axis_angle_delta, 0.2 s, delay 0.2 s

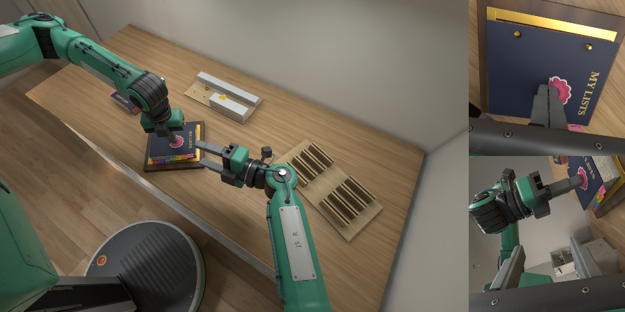R 476 -73 169, -32 94 -9, -12 -14 -98, 60. L 473 96 66, 1 0 -100, 75 -67 1, 0. Base. Camera 344 -337 659, 33 36 -87, 70 -71 -3

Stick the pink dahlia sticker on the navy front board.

right position: 0.0 0.0 0.0
left position: 0.0 0.0 0.0; rotation: -0.40 0.90 -0.16 0.4; gripper: 1.4
base: 0.0 0.0 0.0
